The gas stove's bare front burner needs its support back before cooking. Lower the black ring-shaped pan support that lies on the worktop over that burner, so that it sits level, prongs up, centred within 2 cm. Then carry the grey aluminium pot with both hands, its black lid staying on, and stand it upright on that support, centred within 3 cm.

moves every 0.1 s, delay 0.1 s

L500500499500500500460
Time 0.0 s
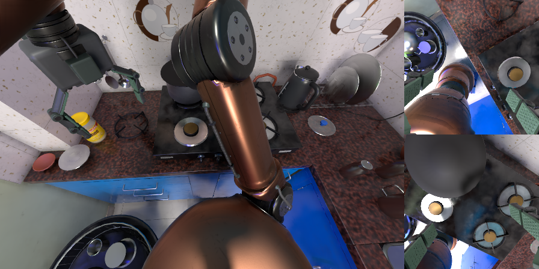C556 R516567392500600500566500575138e506529308 L448570311500600500566500575138e434530227

R501501501501499501500 L497502500501501501460
R503504504501498502500 L491507501502503501460e485506499
R507508509503495504500 L481514503503506503460e475511497
R511512514504492506500 L471523505505509504460e468513493
R514517519506489508500 L460531507507512506460e466512487
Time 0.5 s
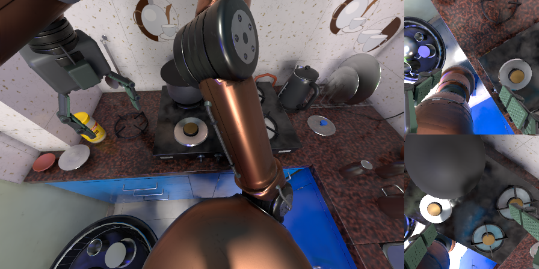C556 R517569394497600502563500577138e507529308 L444573311498600502569500572112e430532226

R517520522507487510500e515496506 L454536508508514507460e463513482
R518522523508485512500e509501511 L450539509509516508460e461515479
R516523524508485512500e507504515 L449541511510518508460e460518478
R514523523508485513500e511505517 L450542512512518507462e459520477
R512522521507485513500e514505519 L452541513512518507500e460524476
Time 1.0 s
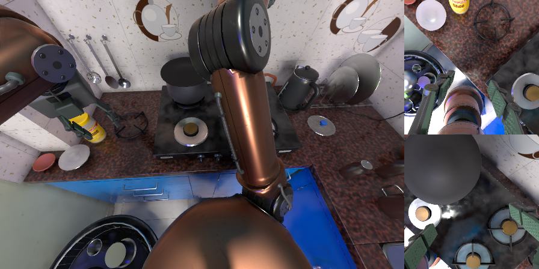C556 R524578404480598509546501589138e513528312 L424590315489598516584500555067e415538219

R511521519506484513500e516506522 L456539513513518506500e462525477
R509521517505484513500e516508525 L459538514513519506500e464527478
R506522517505485514500e520508525 L462537515513519505500e465529478
R504522515504485514500 L464536515513519504500e467531479
R502520513504485514500 L468534516514518503500e469533480
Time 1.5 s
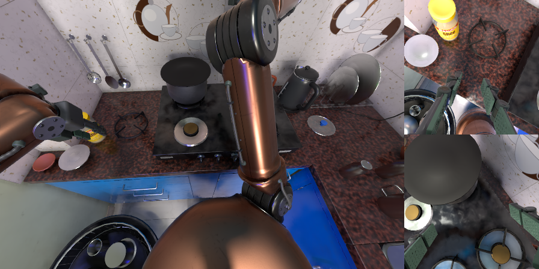C556 R527588412459591509523501597138e520531322 L406607322489592537596500530042e399549210

R500519511503485514500 L471533517514518502500e472533482
R498519509502485515500 L474532517514518502500
R496519508501485515500 L476530518514519501500
R494519507500484515500 L480528519514519500500
R492519505500484514500 L483527520515519499500
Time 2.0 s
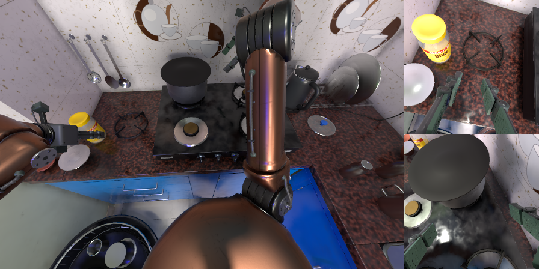C556 R527596417439579500500501600138e534535332 L394621329499582557600500502042e387563203

R490519504499485514500 L485527520514518499500
R488519502498485514500 L488526521514518498500
R483520499498487513500 L492526524513516498500
R478523497498489511500 L496529530511514498500e492539520
R476522496499493508500 L499527530508509498500
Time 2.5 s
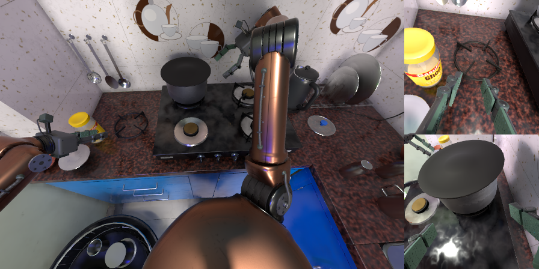C556 R522604418427567484479501598138e545545344 L388631337516571569597500477042e379581202

R479517496 L501522525504505499500
R487511497 L502512515
L501505507
R498501499
hold
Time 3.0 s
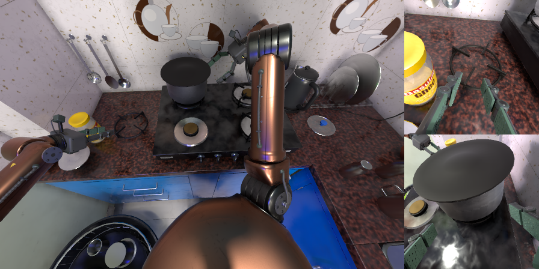C556 R515611417424561479473500596138e544548347 L388640347523566572595500469042e378591210

hold
L501500500
L501504503502500500500
L502511507503500499500
L504522513506500498500
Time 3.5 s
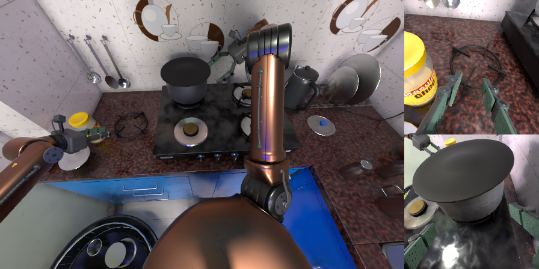C556 R514611417424561479473500596138e544548347 L388640348523565572595500469042e378591211

L505530518508500497500e498525509
L507534522508499497500e500525513
L506532522507499498500e502523516
L507526520
L505522515502500500460
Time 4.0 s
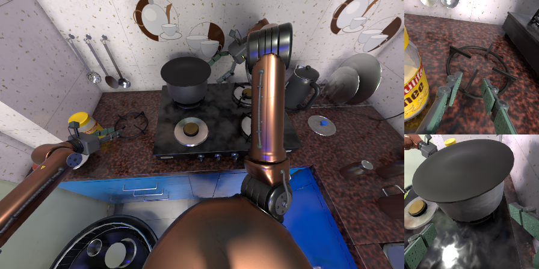C556 R515611417424561479473500596138e544548346 L391653356525557578595500470042e378600215

L503517510501500500460
L502515505500500500460
L500511501500500500462
L500508499
hold
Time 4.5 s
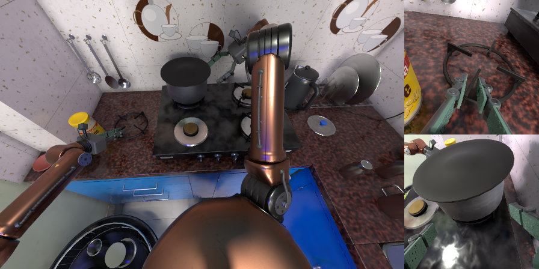C556 R514611417424561479473500596138e544548347 L392659360525556579595500469021e379605219

hold
hold
hold
hold
L500493499
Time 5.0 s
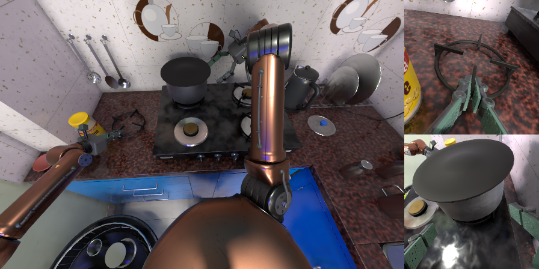C556 R515611417424561479473500596138e544548347 L392660360526556579595500469005e379606219

L500484498
L499469497501499500500e499482494
L499453497e499478492
L498441496504500499500e499475489
L499436495
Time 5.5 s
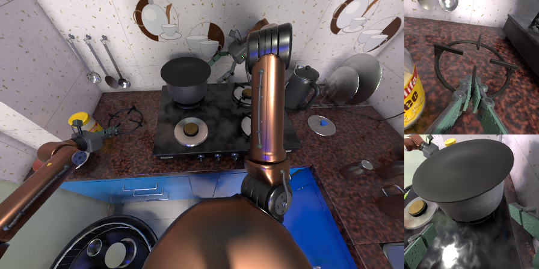C556 R515611417424561479473500596138e544548346 L391650359525556579595500470005e379601218

L503434493504501498500
L511437490504500499500
L527450485e501468482
L542465480503501499500e502465478
L555482477e504465480
